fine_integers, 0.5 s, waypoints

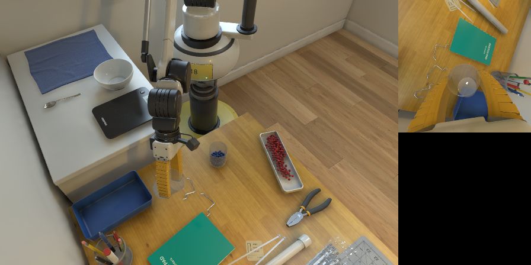R 751 58 124, 40 7 -91, 91 -13 39, 60. Camera 1105 232 868, -60 -14 -79, -21 98 -2
75073,5788,12356,21501,19145,5195,6033

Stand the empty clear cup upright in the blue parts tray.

79417,-5169,12483,27648,15451,10426,5069
